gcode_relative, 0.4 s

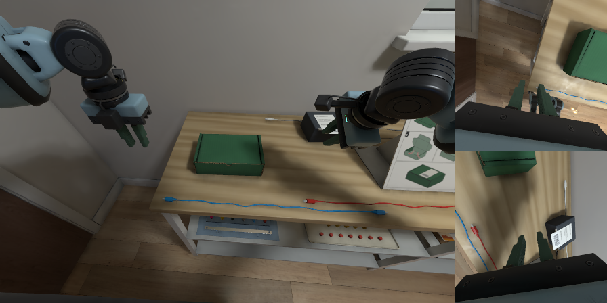R 548 -253 164, 47 -1 -88, 88 0 47, 24. L 507 244 166, 1 0 -100, 1 -100 0, 26. Base. Camera 217 3 454, 68 3 -74, 4 -100 0

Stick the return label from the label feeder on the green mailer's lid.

T2 G91 G1 X-0.6 Y0.0 Z0.2
M100 (base) 2.9 0.1 0.0
